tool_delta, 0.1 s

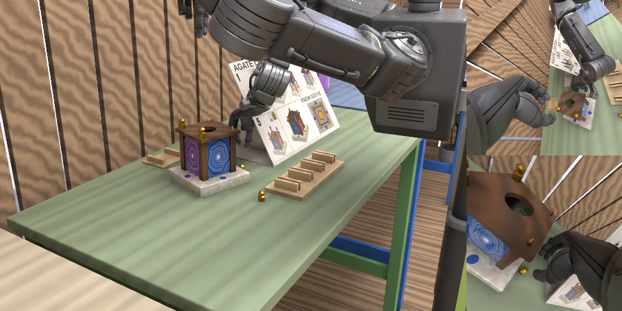R 18 413 1156, 1 100 0, -63 0 78, 27, tips 12 20 104, 20 59 105, 5 59 105, -8 33 55, -18 33 50. L -69 118 1016, 0 100 0, 0 0 -100, 27, tips 12 -20 105, 20 -59 106, 5 -59 105, -8 -33 55, -18 -33 50. Base. Camera 502, 0 36 93, 100 1 0

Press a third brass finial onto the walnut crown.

R501500531500501502499t500500500i500500500m500500500r500500500l500500500 L500499500500500500501t500500500i500500500l500500500 B500500500
